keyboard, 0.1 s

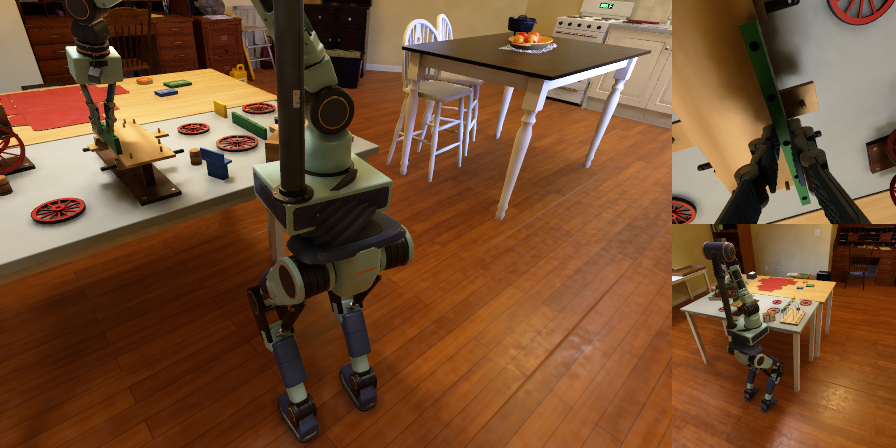R -562 351 972, -22 96 16, -76 -7 -65, 13. Base. Camera 1320, 2 54 84, 100 -3 0

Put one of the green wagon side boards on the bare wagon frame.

> z11
